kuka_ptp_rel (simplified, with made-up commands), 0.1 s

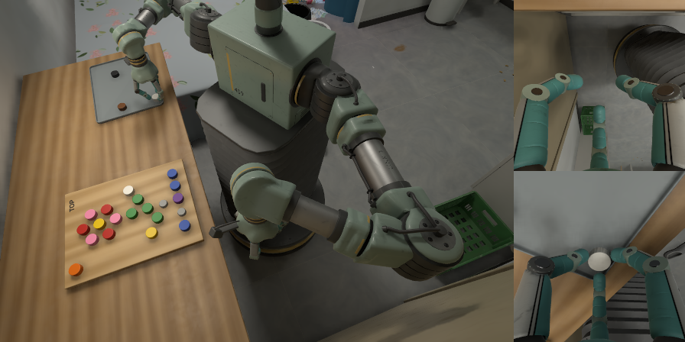R joints 108 116 -113 142 -137 113 17, 175 -457 808, -1 0 -100, -89 45 0, 34, tips 0 -24 147, 22 13 147, -22 13 147. L joints 95 59 -84 131 -121 118 -55, 366 257 914, 0 0 -100, 2 -100 0, 48, tips 0 32 146, 28 -16 147, -27 -16 147. Torso joints 270. Base. Camera 521 420 1574, -37 -37 -85, -66 75 -4

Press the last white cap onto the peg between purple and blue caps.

R: PTP_REL {A1 -0.08, A2 0.03, A3 -0.16, A4 -0.08, A5 -0.04, A6 -0.25, A7 0.05}
R: GRIP(25.8)
